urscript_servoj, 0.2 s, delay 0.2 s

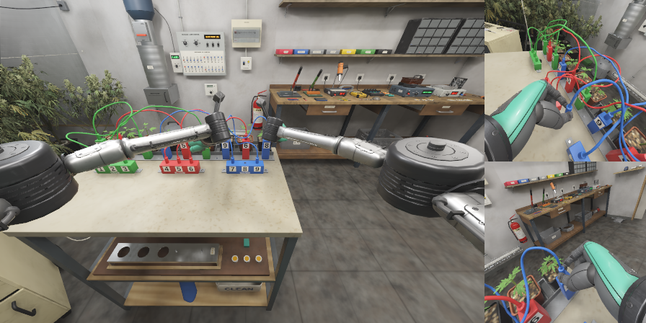R joints 97 16 -100 55 -145 57 -41, 796 -116 131, 67 32 -67, 49 -87 8, 0, tips 16 37 124, 16 59 126, 7 45 63, -11 43 56, -22 42 51. L joints 96 25 -91 83 35 -91 154, 689 129 152, 69 -16 -70, -18 -98 5, 1, tips 15 -36 124, 15 -59 126, 7 -45 62, -10 -44 56, -22 -41 51. Torso joints 242. Base. Head 0 28. Camera 147 0 450, 81 0 -58, 0 -100 0
servoj([1.6864, 0.2770, -1.7522, 0.9606, -2.5350, 0.9881, -0.7174]) # right
rq_move(254) # right
set_thumb([0.016, 0.037, 0.124]) # right
set_index([0.016, 0.059, 0.126]) # right
set_middle([0.007, 0.045, 0.063]) # right
set_ring([-0.011, 0.043, 0.056]) # right
set_little([-0.022, 0.042, 0.051]) # right
servoj([1.6710, 0.4427, -1.5798, 1.4427, 0.6102, -1.5856, 2.6844]) # left
rq_move(252) # left
set_thumb([0.015, -0.036, 0.124]) # left
set_index([0.015, -0.059, 0.126]) # left
set_middle([0.007, -0.045, 0.062]) # left
set_ring([-0.010, -0.044, 0.056]) # left
set_little([-0.022, -0.041, 0.051]) # left
set_torso([0.242])
set_base([0.000, 0.000, 0.0000])
set_head([-0.0015, 0.4917])

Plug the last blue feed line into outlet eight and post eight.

servoj([1.6627, 0.2472, -1.7587, 0.9169, -2.5457, 0.9687, -0.7079]) # right
set_thumb([0.019, 0.072, 0.105]) # right
set_index([0.024, 0.021, 0.104]) # right
servoj([1.6704, 0.4397, -1.5799, 1.4350, 0.6107, -1.5817, 2.6816]) # left
rq_move(255) # left
set_thumb([0.016, -0.050, 0.120]) # left
set_index([0.019, -0.043, 0.121]) # left
set_ring([-0.010, -0.043, 0.056]) # left
set_little([-0.021, -0.041, 0.052]) # left
set_base([0.000, 0.000, -0.0002])
